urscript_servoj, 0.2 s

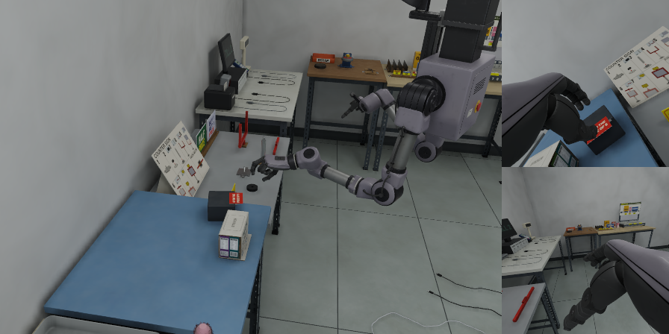R joints 2 -4 129 135 78 -100, 520 -283 1100, 70 -10 -71, 10 -97 23, 96, tips 15 -12 123, 26 105 124, 5 106 125, -16 106 122, -40 102 103. L joints 0 4 94 -51 -40 60, 547 380 992, 47 31 -83, -69 -46 -56, 38, tips 15 -22 124, 23 -76 126, 5 -75 125, -11 -40 66, -27 -38 59. Torso joints 577. Base. Camera -411 1641 1865, 55 -69 -47, -77 -64 3
servoj([0.0309, -0.0628, 2.2514, 2.3599, 1.3579, -1.7423]) # right
rq_move(0) # right
set_thumb([0.015, -0.012, 0.123]) # right
set_index([0.026, 0.105, 0.124]) # right
set_middle([0.005, 0.106, 0.125]) # right
set_ring([-0.016, 0.106, 0.122]) # right
set_little([-0.040, 0.102, 0.103]) # right
servoj([-0.0085, 0.0745, 1.6363, -0.8854, -0.6925, 1.0472]) # left
rq_move(153) # left
set_thumb([0.015, -0.022, 0.124]) # left
set_index([0.023, -0.076, 0.126]) # left
set_middle([0.005, -0.075, 0.125]) # left
set_ring([-0.011, -0.040, 0.066]) # left
set_little([-0.027, -0.038, 0.059]) # left
set_torso([0.577])
set_base([0.000, 0.000, 0.0000])

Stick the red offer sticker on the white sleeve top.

servoj([0.0312, -0.0619, 2.2515, 2.3615, 1.3588, -1.7424]) # right
servoj([0.0236, 0.0745, 1.4923, -1.2371, -0.6900, 1.4066]) # left
rq_move(195) # left
set_thumb([0.015, -0.029, 0.124]) # left
set_index([0.022, -0.065, 0.126]) # left
set_middle([0.005, -0.064, 0.125]) # left
set_base([0.000, 0.000, -0.0001])
